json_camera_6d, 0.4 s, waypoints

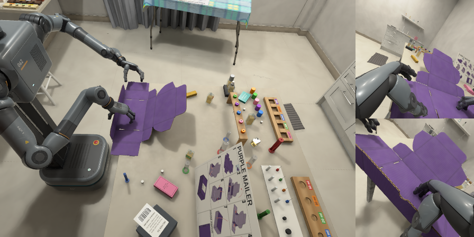R -310 -5 1129, -17 63 76, 97 -3 24, 96, tips 16 -18 119, 28 99 125, 6 102 124, -17 93 121. L -273 -245 1265, 18 96 -21, -97 14 -19, 79, tips 16 1 124, 28 -94 125, 6 -95 125, -17 -95 121. Base. Camera 941, 6 -60 -80
{"right": {"position": [-0.310, -0.005, 1.129], "rotation": [-0.168, -0.775, 0.609, 0.972, -0.026, 0.235], "gripper": 0.096, "thumb": [0.016, -0.018, 0.119], "index": [0.028, 0.099, 0.125], "middle": [0.006, 0.102, 0.124], "ring": [-0.017, 0.093, 0.121]}, "left": {"position": [-0.273, -0.245, 1.265], "rotation": [0.151, -0.233, -0.961, -0.972, 0.141, -0.188], "gripper": 0.079, "thumb": [0.016, 0.001, 0.124], "index": [0.028, -0.094, 0.125], "middle": [0.006, -0.095, 0.125], "ring": [-0.017, -0.095, 0.121]}, "base": [0.000, 0.000, 0.000]}

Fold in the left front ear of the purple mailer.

{"right": {"position": [-0.312, 0.001, 1.134], "rotation": [-0.166, -0.773, 0.613, 0.967, -0.005, 0.256], "gripper": 0.096, "thumb": [0.017, -0.017, 0.119], "index": [0.028, 0.098, 0.125], "middle": [0.006, 0.098, 0.125], "ring": [-0.017, 0.093, 0.121]}, "left": {"position": [-0.313, -0.235, 1.261], "rotation": [0.213, -0.295, -0.931, -0.916, 0.270, -0.295], "gripper": 0.080, "thumb": [0.016, 0.001, 0.124], "index": [0.028, -0.094, 0.125], "middle": [0.006, -0.095, 0.125], "ring": [-0.017, -0.095, 0.121]}, "base": [0.000, 0.000, 0.000]}
